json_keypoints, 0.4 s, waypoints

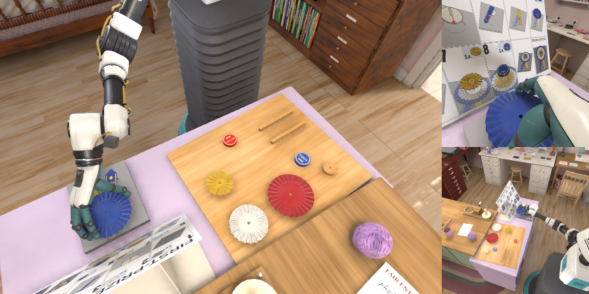R 547 -627 50, 46 17 -87, 56 -82 14, 96, tips 16 -19 119, 21 103 124, 4 112 123, -12 113 118, -28 104 103. Base. Camera 883 -484 693, -49 26 -84, 49 87 -2
{"arm": {"points": [491.8, -647.7, 154.2, 515.0, -579.9, 41.8, 579.9, -674.7, 57.9], "thumb": [15.7, -19.3, 119.0], "index": [21.2, 103.3, 124.4], "middle": [4.1, 112.2, 122.9], "ring": [-12.1, 112.9, 118.5], "little": [-28.5, 103.9, 102.6]}, "base": [0.0, 0.0, 0.000]}

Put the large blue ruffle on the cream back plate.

{"arm": {"points": [491.8, -647.7, 146.2, 515.0, -579.9, 33.8, 579.9, -674.6, 49.9], "thumb": [13.2, -15.7, 119.9], "index": [21.2, 103.2, 124.4], "middle": [4.1, 109.1, 123.6], "ring": [-11.8, 109.6, 119.5], "little": [-28.5, 105.4, 101.2]}, "base": [-0.3, -0.3, 0.000]}
